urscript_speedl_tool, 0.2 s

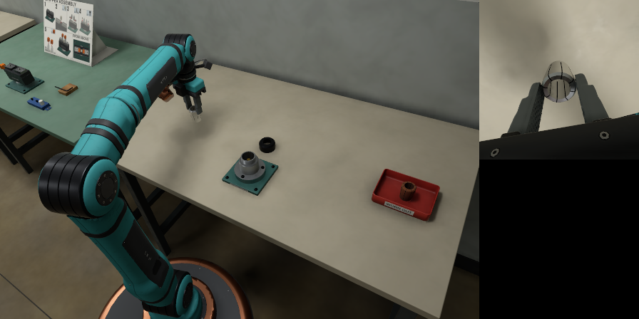R -239 720 984, -1 100 0, 77 0 -64, 39. Camera 881, -8 71 70, 99 11 0

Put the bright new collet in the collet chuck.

speedl(in_tool([-0.016, 0.230, -0.017, -0.03, -0.02, 0.41]), a=5)
rq_move(188)
